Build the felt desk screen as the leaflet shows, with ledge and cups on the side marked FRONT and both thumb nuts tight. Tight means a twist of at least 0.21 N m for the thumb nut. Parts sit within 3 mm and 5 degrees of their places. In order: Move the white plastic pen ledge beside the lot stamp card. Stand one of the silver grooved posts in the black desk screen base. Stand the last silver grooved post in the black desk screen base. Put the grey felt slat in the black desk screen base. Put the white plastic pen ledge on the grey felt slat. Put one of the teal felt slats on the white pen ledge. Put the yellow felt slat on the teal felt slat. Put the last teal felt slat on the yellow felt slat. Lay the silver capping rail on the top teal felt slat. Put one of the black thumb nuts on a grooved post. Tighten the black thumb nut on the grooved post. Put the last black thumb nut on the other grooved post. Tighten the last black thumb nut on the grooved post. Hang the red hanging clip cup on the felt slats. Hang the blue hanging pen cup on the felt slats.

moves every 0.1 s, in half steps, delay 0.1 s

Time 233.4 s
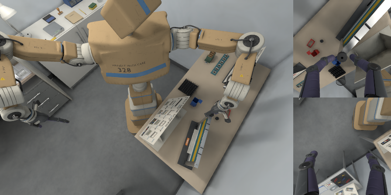C565 R365675294500600500599500516126t500426646i500574647e356588347 L591706313500600500412500452038t500528646i500473646e604616360

L501498502500390500500
L501498502499388498500
L501498504499388498500
L500498503500388500500
L500498503500388500500e498506494
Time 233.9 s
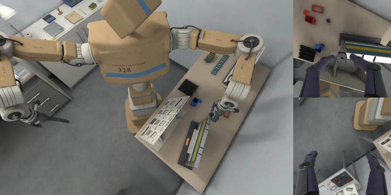C565 R365675294500600500599500516126t500426646i500574647e356588347 L591706312500600500496500400038t500528646i500473646e606620361

L500498503500390500500e494488495
L500496503500388500500
L500496503500388500500
L500498503500388500500e499506496
L500498503500386500500e497496495
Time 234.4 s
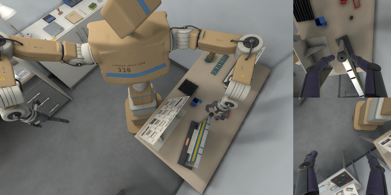C565 R365675294500600500599500516126t500426646i500574647e356588347 L591706312500600500583500444038t500528646i500473646e605619361

L500498503500388500500
L500498503500388500500
L500498503500388500500e498498497
L500498503500390500500
L500496503500388500500e498498497
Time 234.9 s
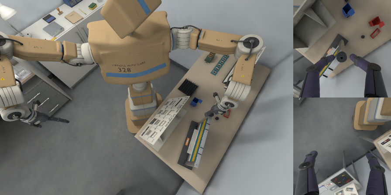C565 R365675294500600500599500516126t500426646i500574647e356588347 L591706313500600500594500534038t500528646i500473646e605619361

L501496504500390500500
L500498503500390500500e496492498
L500498503500388500500
L500496503499388498500
L500498503500390500500e498496497
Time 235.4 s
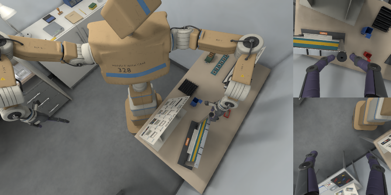C565 R365675294500600500599500516126t500426646i500574647e356588347 L591706313500600500509500600038t500528646i500473646e605620361

L500500503500390500500
L501500502500388500500
L501502504500412500500
L501500504499458498500
L500498503
